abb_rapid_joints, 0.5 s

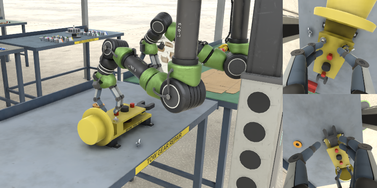R joints -20 -10 132 -22 -88 -151, 415 -141 210, 0 0 -100, -97 26 0, 47, tips 0 -33 145, 12 32 147, -12 32 147. L joints -18 -7 116 -13 -84 -154, 413 130 125, -20 -3 -98, 96 17 -21, 36, tips 0 28 146, 12 -25 147, -12 -25 147. Torso joints 738. Base. Camera -291 1001 565, 52 -79 -32, -84 -55 2
T_ROB_R: MoveAbsJ [-19.9,-9.9,131.9,-21.6,-87.6,-150.8], vmax, fine, tool0;
T_ROB_R: g_MoveTo 47.2;
T_ROB_R: Set_thumb [0.0,-32.8,145.2];
T_ROB_R: Set_index [11.5,31.6,146.6];
T_ROB_R: Set_middle [-11.5,31.6,146.6];
T_ROB_L: MoveAbsJ [-17.6,-7.5,116.4,-13.1,-83.9,-153.8], vmax, fine, tool0;
T_ROB_L: g_MoveTo 36.0;
T_ROB_L: Set_thumb [0.0,27.7,145.5];
T_ROB_L: Set_index [11.5,-25.4,146.7];
T_ROB_L: Set_middle [-11.5,-25.4,146.5];
Set_torso [738.1];
Set_base [0.0,0.0,0.0];

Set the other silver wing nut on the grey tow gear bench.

T_ROB_R: MoveAbsJ [-20.0,-10.0,132.0,-21.7,-87.7,-150.7], vmax, fine, tool0;
T_ROB_R: g_MoveTo 47.8;
T_ROB_R: Set_thumb [0.0,-32.7,145.2];
T_ROB_R: Set_index [11.5,31.9,146.7];
T_ROB_R: Set_middle [-11.5,31.9,146.7];
T_ROB_L: MoveAbsJ [-13.4,-3.4,112.5,-10.8,-83.1,-157.9], vmax, fine, tool0;
T_ROB_L: g_MoveTo 35.1;
T_ROB_L: Set_thumb [0.0,26.8,145.5];
T_ROB_L: Set_index [11.5,-26.4,146.5];
Set_base [0.1,-0.2,0.0];
